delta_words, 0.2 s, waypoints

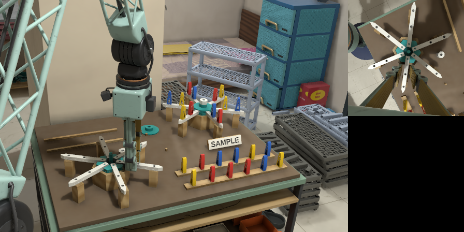R -89 670 1040, 0 100 0, 17 0 99, 29. Base. Camera 1538, 2 45 89, 100 -5 0

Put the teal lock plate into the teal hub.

R up 2 B500500500
